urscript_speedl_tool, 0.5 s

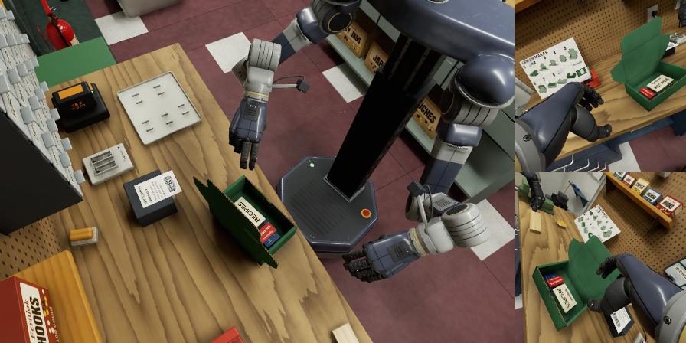R 22 770 456, -6 96 -28, -22 -28 -93, 53, tips 15 12 125, 23 80 125, 6 80 126, -10 41 66, -21 39 59. L 274 819 232, -27 94 19, 84 14 52, 46, tips 15 -18 124, 21 -78 125, 4 -79 126, -13 -77 122, -28 -79 109. Base. Camera 1899, 4 88 47, 100 -5 0

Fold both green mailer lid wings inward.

speedl(in_tool([-0.018, 0.062, -0.099, -0.20, 0.22, -0.61]), a=5) # right
rq_move(158) # right
set_thumb([0.000, 0.011, 0.000]) # right
set_index([0.000, -0.015, 0.000]) # right
set_middle([0.000, -0.015, 0.000]) # right
set_ring([0.000, 0.000, 0.000]) # right
set_little([0.000, 0.000, 0.000]) # right
speedl(in_tool([0.007, -0.097, 0.034, -0.10, 0.62, -0.34]), a=5) # left
rq_move(199) # left
set_thumb([0.002, -0.043, -0.008]) # left
set_index([0.000, 0.027, -0.004]) # left
set_middle([0.000, 0.019, -0.004]) # left
set_ring([0.001, 0.010, 0.000]) # left
set_little([0.000, 0.010, 0.000]) # left
set_base([0.000, 0.000, 0.000])
